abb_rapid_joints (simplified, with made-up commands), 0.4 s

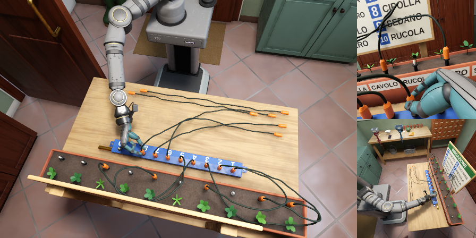R joints 41 92 67 60 -4 10 -12, 726 28 69, 31 79 -53, 94 -34 5, 3, tips 14 28 104, 14 50 106, 5 37 53. Torso joints 577. Base. Camera 930 255 892, -40 -12 -91, -21 98 -4
MoveAbsJ [40.8,91.7,66.6,59.8,-3.6,9.8,-12.4], v10, fine, tool0;
g_MoveTo 2.6;
Set_thumb [14.0,28.4,104.5];
Set_index [13.9,49.9,105.9];
Set_middle [5.5,37.4,52.8];
Set_torso [577.1];
Set_base [0.0,0.0,0.0];

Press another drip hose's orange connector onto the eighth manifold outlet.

MoveAbsJ [43.2,99.7,73.9,60.2,-8.0,7.6,-21.6], v80, fine, tool0;
g_MoveTo 0.0;
Set_thumb [15.2,46.6,97.4];
Set_index [16.1,31.8,98.9];
Set_middle [5.5,37.5,52.8];
Set_base [-0.2,-0.2,0.0];
